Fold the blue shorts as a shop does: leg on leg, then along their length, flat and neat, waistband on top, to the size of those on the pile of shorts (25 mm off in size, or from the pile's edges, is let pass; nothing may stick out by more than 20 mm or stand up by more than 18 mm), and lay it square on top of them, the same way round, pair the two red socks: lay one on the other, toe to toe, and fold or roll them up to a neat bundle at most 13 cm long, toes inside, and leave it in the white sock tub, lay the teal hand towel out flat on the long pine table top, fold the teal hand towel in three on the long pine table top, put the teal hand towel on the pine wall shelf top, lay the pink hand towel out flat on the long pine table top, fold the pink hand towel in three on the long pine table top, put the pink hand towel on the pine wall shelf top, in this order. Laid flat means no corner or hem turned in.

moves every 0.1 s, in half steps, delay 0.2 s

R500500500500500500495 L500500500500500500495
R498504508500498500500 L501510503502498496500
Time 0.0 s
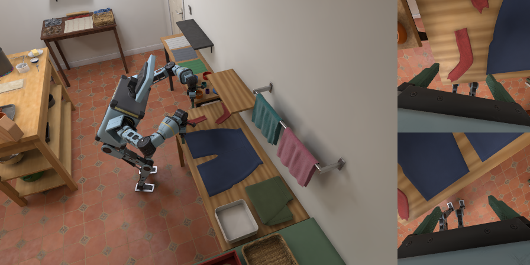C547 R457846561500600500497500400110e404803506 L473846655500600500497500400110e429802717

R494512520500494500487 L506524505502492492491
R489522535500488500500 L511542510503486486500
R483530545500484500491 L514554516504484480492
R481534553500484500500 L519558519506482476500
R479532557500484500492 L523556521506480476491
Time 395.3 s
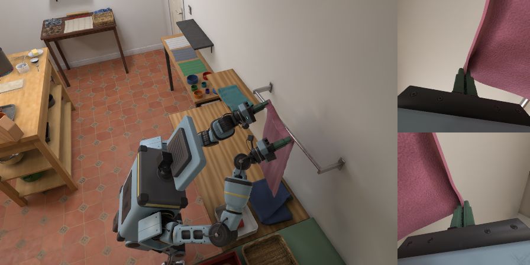C547 R586706424591463520464407492003e513770353 L573706482591463520536593507003e504792507

R508572511496504512500 L515574510498504512500
R506572510496504512500e506518492 L515572510498504512500
R506572510498504512500e505516494 L514572512497504514500
R507572508497504514500 L514574512495504513500
R507572508497504514500 L513572509496504512500
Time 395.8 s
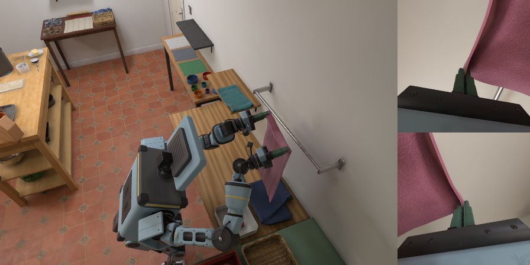C547 R587726427595474517474404495003e515776351 L577726485595474517526597505003e504806512

R508560506499502511500 L512560507499502511500
R504544505498502508500 L509544505500502509500
R501522503 L504522502
R499506502
hold
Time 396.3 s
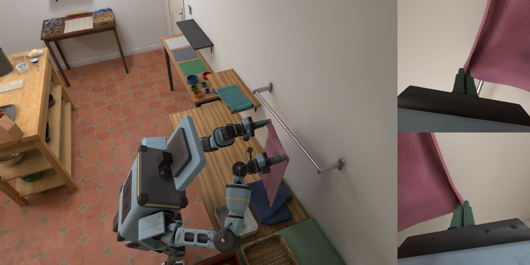C547 R589740428597482515482402498003e517781351 L580740487597482515518598503003e503814515

L500500500499500502500
hold
hold
R500500500
hold
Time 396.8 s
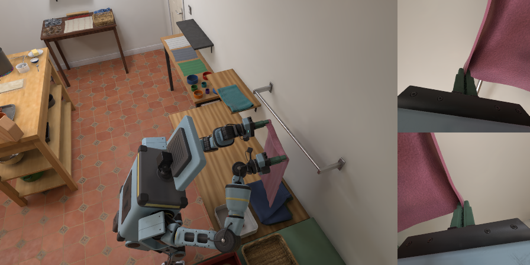C547 R589740428597482515482402498003e517781351 L580740487597482515518598502003e504814515

hold
B500502501
B499507504
B498513508
B497519511
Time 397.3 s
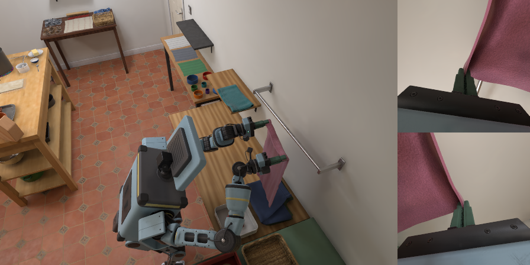C547 R589740429597482515482402497003e517781353 L579740488597482515518598503003e503814517

B496524514
B495529516
B495532518
B494534519
B494535520
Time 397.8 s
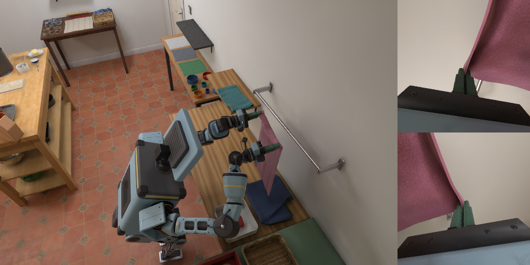C547 R583740456596482521482402496003e517781372 L570740514596482521517598504003e494814534

B494535521
B494534520
B494532519
B495530517
B496527516
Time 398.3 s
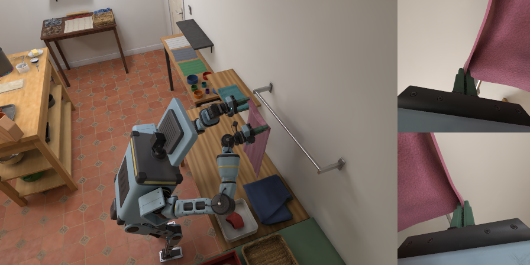C547 R574740486594482528483402495003e515781398 L557740543594482528517598505003e479814558

B496522513
B497517510
B498511506
B499505503
hold
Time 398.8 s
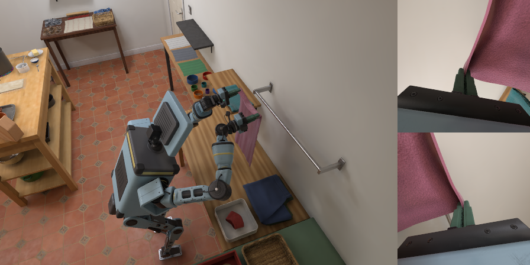C547 R569740502593482532483402495003e513781413 L550740558593482532517598505003e470814571

hold
hold
hold
hold
R500500500
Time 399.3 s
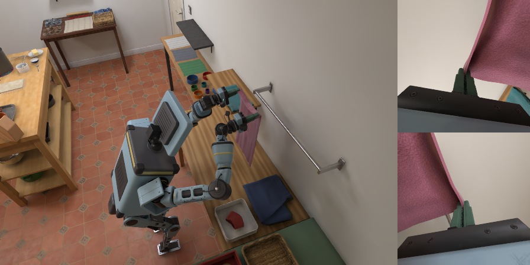C547 R569740501593482532483402495003e513781413 L550740557593482532517598505003e470814572

hold
hold
hold
hold
hold
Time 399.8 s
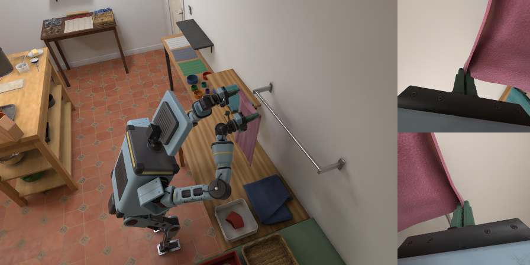C547 R569740502593482532483402495003e513781413 L550740558593482532517598505003e470814572

hold
hold
hold
hold
hold
hold
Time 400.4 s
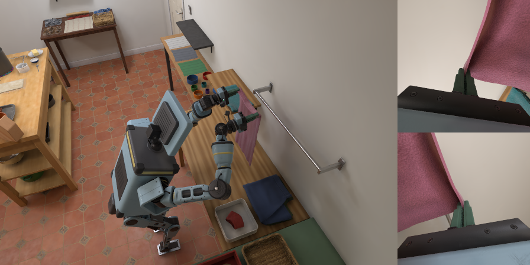C547 R569740502593482532483402495003e513781413 L550740558593482532517598505003e470814572

hold
Le495490513
Le486474535
L499498502e477464549
Le475456548
Le474452545
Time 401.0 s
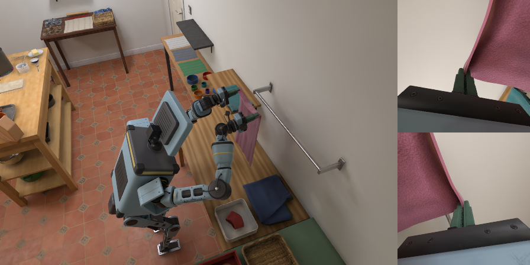C547 R569740502593482532483402494003e513781413 L550740557593482532517598506003e467810578

Le471450543
L499498502e469446538
Le470444532
Le472448528
L500502500500500500500e471448521
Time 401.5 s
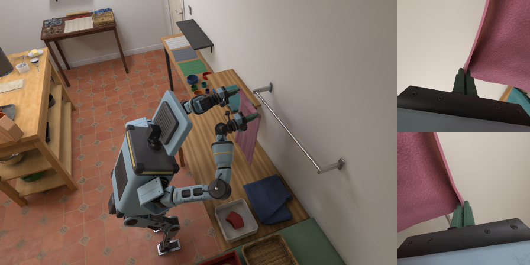C547 R569740502593482532483402494003e513780413 L550740558593482532517598506003e460796589

Le471444516
L500498500e471444512
L500498500e473450508
Le481470506
hold
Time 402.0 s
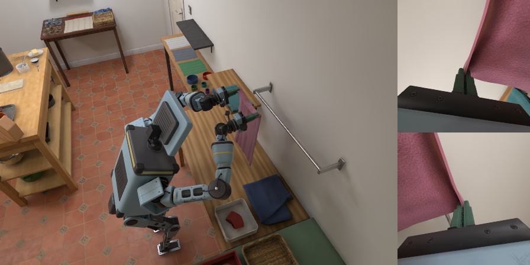C547 R569740502593482532483402495003e513781413 L550740558593482532517598506003e452782593

L500500500
hold
hold
hold
hold
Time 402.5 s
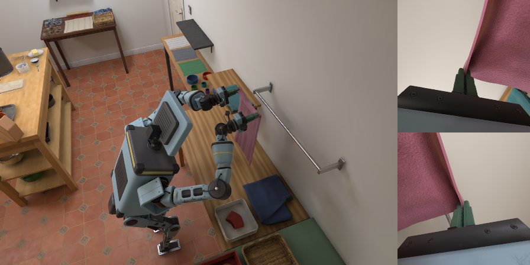C547 R569740502593482532483402495003e513781413 L550740558593482532517598506003e451780593

hold
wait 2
R504510502499500502500 L504510502499500502500
R508522502498500504500 L508522502498500504500
R513536505499500506500 L513534505499500506500
R517542507499500506500 L515542506499500506500
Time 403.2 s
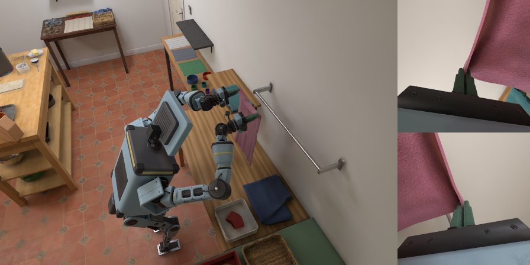C547 R570742502593483532484401495003e513782413 L551743558593483532516599505003e452782593

R517544507499500506500 L517544507496500507500
R519542508498500508500 L519544508496500507500
R521540507498500508500 L520542506498500508500
R521542507496500507500 L521544507498500508500
R522544509496500507500e504512502 L523542508498500508500e506512497
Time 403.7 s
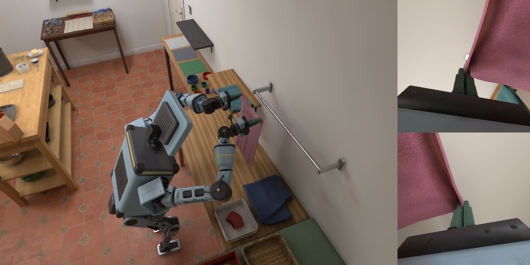C547 R575754504594490532490401496003e515787414 L555754559594490532510599503003e453787594

R524544510498500508500e503510504 L524544510496500507500e506510497
R525542509498500508500 L524542510496500507500e505514498
R527540509496500507500 L527540509498500508500e510514494
R528536510496500507500 L527536509498500508500e507512495
R531532510498500508500 L528532510499500506500e508508493
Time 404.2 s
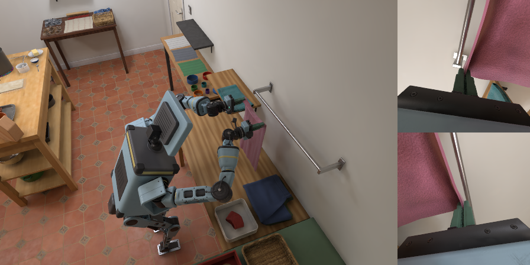C547 R582766506595497532497400499003e516790415 L563766562595498533502600501003e455791593

R532530512 L532528512498500504500
R532522512 L534522513
R536522512 L537524515
R540520514 L538520513
R542518515 L540516514
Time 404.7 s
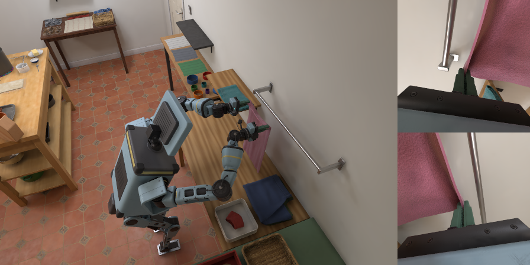C547 R590773509595500533500400500003e516793420 L571773565595500533500600500003e458794590

R543516513 L542516515
R540514514 L542514515
R540512514 L540512514
R542508515 L540508514
R540506514 L540508514
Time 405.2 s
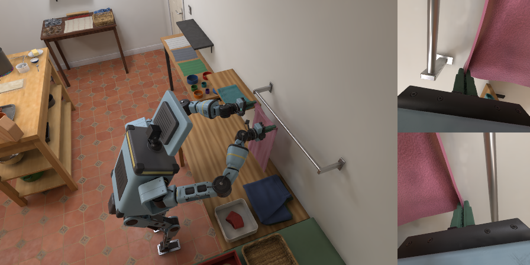C547 R602777513595500533500400500003e516796428 L583777569595500533500600500003e463796583

R533506511 L534506513
R525504509 L524504510
R513502505 L512500504
hold
L499500502
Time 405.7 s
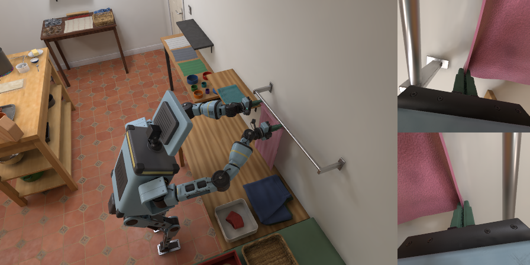C547 R610778516595500533500400500003e515796436 L591778572595500532500600500003e467796576

hold
hold
L500500500
hold
L501500498
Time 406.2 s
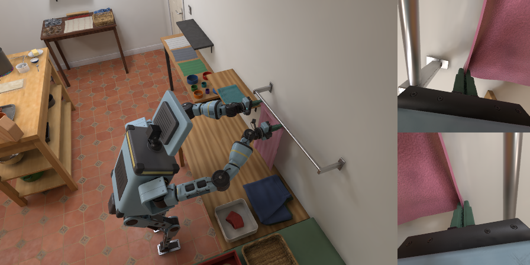C547 R610778516595500533500400500003e515796436 L591778572595500533500600500003e467796577

L501500498
hold
hold
hold
hold
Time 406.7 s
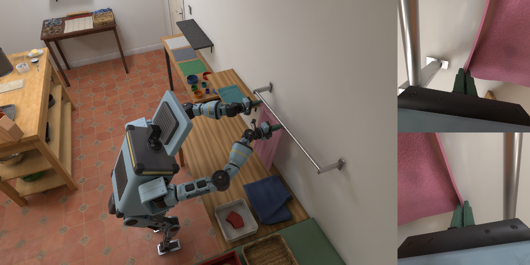C547 R610778516595500533500400500003e515796436 L591778571595500533500600500003e467796576

hold
hold
hold
hold
hold
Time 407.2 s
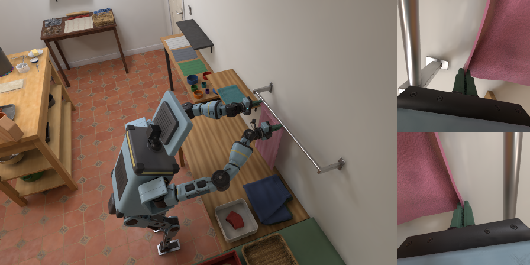C547 R610778516595500533500400500003e515796436 L591778571595500533500600500003e467796576

hold
hold
hold
hold
hold
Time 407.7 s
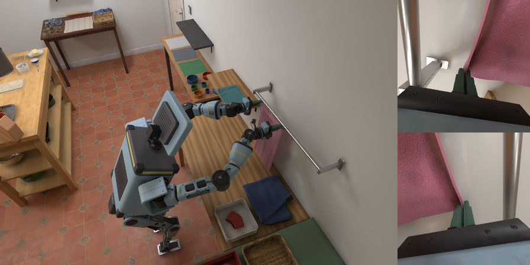C547 R610778516595500533500400500003e515796436 L591778571595500533500600500003e467796576

hold
hold
hold
hold
hold
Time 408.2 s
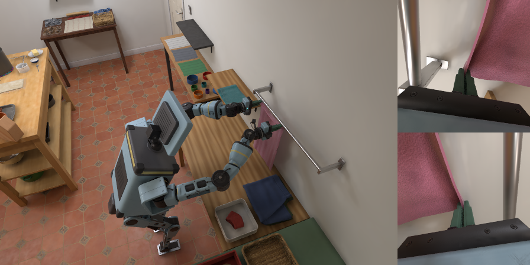C547 R610778516595500533500400500003e515796436 L591778571595500533500600500003e467796576

hold
hold
hold
hold
hold
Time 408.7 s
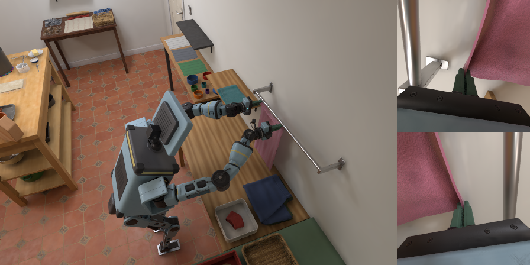C547 R610778516595500533500400500003e515796436 L591778571595500533500600500003e467796576

hold
hold
hold
hold
hold
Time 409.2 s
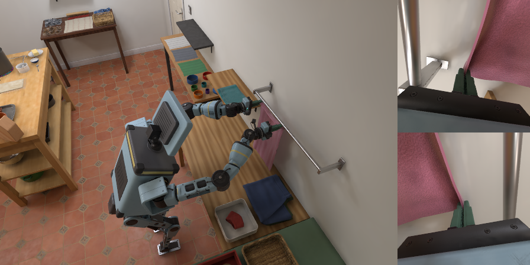C547 R610778516595500533500400500003e515796436 L591778571595500533500600500003e467796576

hold
hold
hold
hold
hold
